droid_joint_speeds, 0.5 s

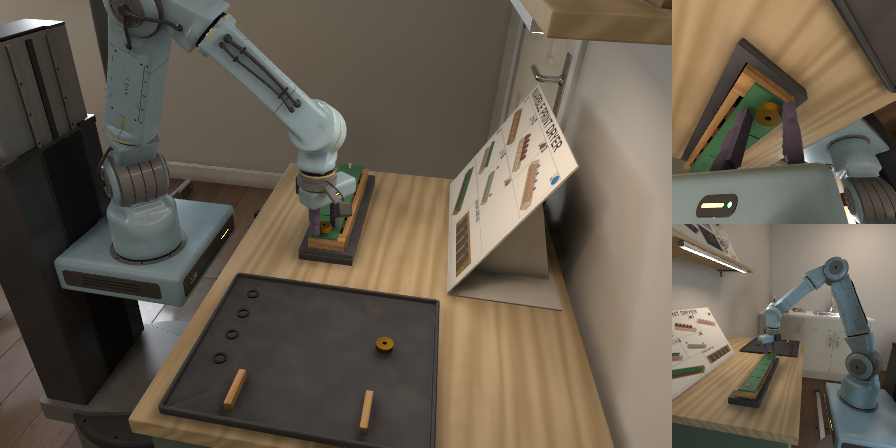R joints 41 21 36 116 -32 56 -153, 473 -90 69, 0 0 -100, -60 -80 0, 37. Torso joints 354. Base. Camera 655 -872 575, -16 84 -53, 98 20 2

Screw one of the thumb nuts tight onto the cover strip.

[0.08, 0.05, 0.13, -0.03, -0.10, 0.04, -0.40, 0.99, -0.001, 0.000, 0.000, 0.000]
